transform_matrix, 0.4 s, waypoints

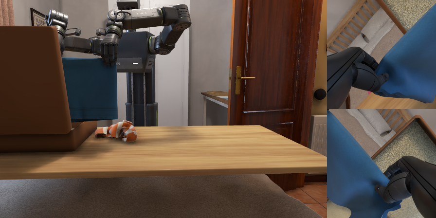R 656 -49 1132, 0 1 -100, 89 46 0, 2, tips 15 38 101, 14 55 105, 3 52 105, -11 49 103, -24 49 92. L 602 124 1131, -1 0 -100, -99 -16 0, 0, tips 18 -41 100, 13 -55 105, 3 -50 105, -10 -47 103, -23 -48 92. Base. Camera 1392 556 1090, -96 -25 -15, -25 97 0
right matrix: -0.456 0.890 -0.003 0.656 0.890 0.456 0.005 -0.049 0.006 0.000 -1.000 1.132; gripper: 0.002; thumb: 0.015 0.038 0.101; index: 0.014 0.055 0.105; middle: 0.003 0.052 0.105; ring: -0.011 0.049 0.103; little: -0.024 0.049 0.092
left matrix: 0.159 -0.987 -0.005 0.602 -0.987 -0.159 0.003 0.124 -0.003 0.005 -1.000 1.131; gripper: 0.000; thumb: 0.018 -0.041 0.100; index: 0.013 -0.055 0.105; middle: 0.003 -0.050 0.105; ring: -0.010 -0.047 0.103; little: -0.023 -0.048 0.092
base: 0.000 0.000 0.000

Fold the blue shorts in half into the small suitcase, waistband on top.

right matrix: -0.453 0.892 -0.001 0.656 0.892 0.453 0.000 -0.049 0.000 -0.001 -1.000 1.133; gripper: 0.000; thumb: 0.018 0.064 0.084; index: 0.017 0.032 0.096; middle: 0.004 0.042 0.101; ring: -0.011 0.047 0.102; little: -0.023 0.050 0.092
left matrix: 0.163 -0.987 -0.004 0.601 -0.987 -0.163 0.001 0.127 -0.002 0.003 -1.000 1.132; thumb: 0.019 -0.066 0.084; index: 0.017 -0.031 0.095; middle: 0.004 -0.040 0.101
base: 0.015 -0.043 0.001
